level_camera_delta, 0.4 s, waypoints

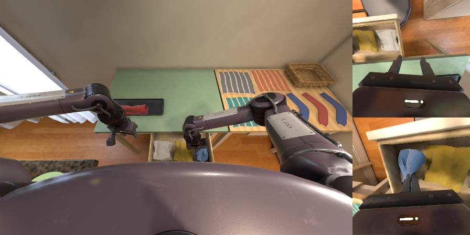R 144 752 200, 29 96 0, -96 29 -1, 3. L -237 573 222, 0 100 0, -99 0 17, 50. Base. Head 0 60. Camera 1505, 0 87 49, 100 0 0

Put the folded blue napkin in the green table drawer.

R492522500500500500499 L500500500500500500500 B499500500 E500499
